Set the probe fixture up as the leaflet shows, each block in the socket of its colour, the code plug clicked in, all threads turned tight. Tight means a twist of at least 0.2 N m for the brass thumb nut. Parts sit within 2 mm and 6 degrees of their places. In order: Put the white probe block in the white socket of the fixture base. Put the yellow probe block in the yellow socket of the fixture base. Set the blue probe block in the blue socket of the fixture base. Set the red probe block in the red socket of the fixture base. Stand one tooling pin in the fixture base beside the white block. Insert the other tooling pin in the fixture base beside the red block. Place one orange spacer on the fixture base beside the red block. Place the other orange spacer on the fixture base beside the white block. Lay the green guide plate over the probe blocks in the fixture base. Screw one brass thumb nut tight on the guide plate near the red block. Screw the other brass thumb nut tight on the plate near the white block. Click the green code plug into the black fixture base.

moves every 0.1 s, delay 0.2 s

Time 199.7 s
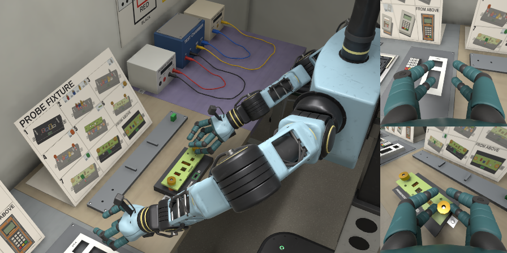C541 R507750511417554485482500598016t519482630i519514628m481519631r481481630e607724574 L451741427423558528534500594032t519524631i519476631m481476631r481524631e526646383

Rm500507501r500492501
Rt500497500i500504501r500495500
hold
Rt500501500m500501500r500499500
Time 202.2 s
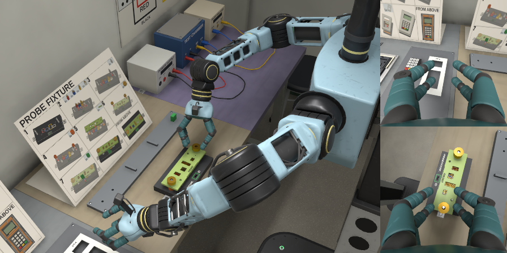C541 R508745507491587452401499517037t519474631i519527631m481527631r481473631e577691579 L451741427423558527534500594032t519524631i519476631m481476631r481524631e526646383

R507498495518455504500
R508499496518455506500
R508500497517455509500e484481476
R508500498516456510500e489484482
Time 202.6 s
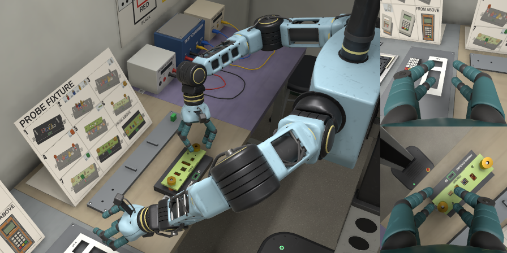C541 R510744505510595470406499467037t519474631i519527631m481527631r481473631e567686568 L451741427423558527534500594032t519524631i519476631m481476631r481524631e526646383

R508501499514456512500e492486488
R508501500513456513500e496488495
R507502501510455515500e498488501
R507502502508455516500
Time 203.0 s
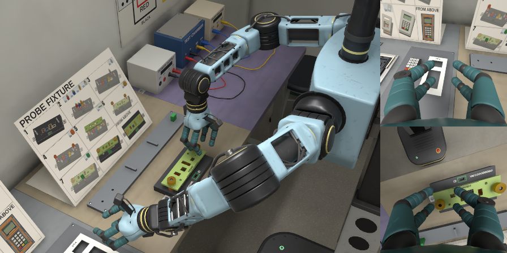C541 R512745505508599492434499425037t519474631i519527631m481527631r481473631e563681562 L451741427423558528534500594032t519524631i519476631m481476631r481524631e526646383

R506501503506455515500
R505501504503454512500
R503501503501454508500
R502501504500453505500
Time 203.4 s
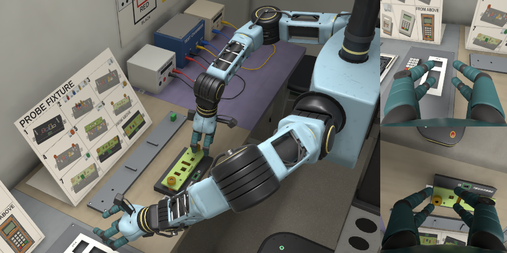C541 R513746506492600501479499402037t519474631i519527631m481527631r481473631e563677565 L451741427423558528534500594032t519524631i519476631m481476631r481524631e526646383

R500500504500452502500
R499500504500452501500e504497508
R498500504500452500500
R497500503500452500500
